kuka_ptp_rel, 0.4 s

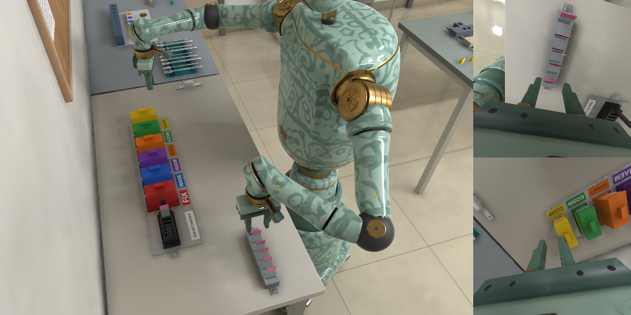R joints 73 50 -62 81 116 -121 83, 535 -360 180, 0 0 -100, 26 97 0, 24. L joints 29 60 -37 128 106 -126 6, 343 301 107, 0 3 -100, 100 0 0, 42. Torso joints 368. Base. Camera 591 909 1039, -21 -67 -71, -96 29 0

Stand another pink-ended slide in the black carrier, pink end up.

L: PTP_REL {A1 -3.01, A2 -1.26, A3 0.08, A4 -1.02, A5 -4.80, A6 1.86, A7 -2.63}
